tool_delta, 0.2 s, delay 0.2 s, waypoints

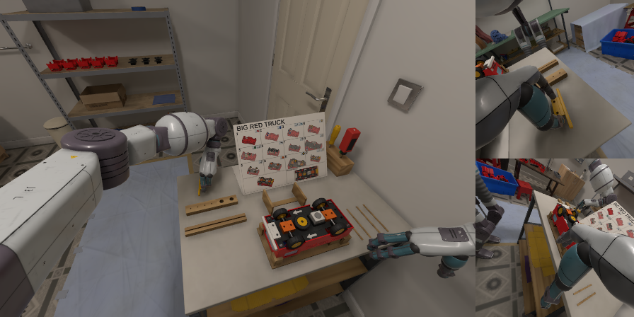R 458 547 203, 0 100 0, -93 0 36, 119, tips 18 -19 150, 31 140 150, 6 144 153. L -147 633 562, -20 98 -2, -11 0 99, 30, tips 21 -22 153, 23 -88 155, 9 -55 80. Base. Camera 664, 0 66 76, 100 0 0

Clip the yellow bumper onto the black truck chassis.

R500501499t500500501i500502500 L470478435507500465485t502485498i502515497m500499498 B500500500
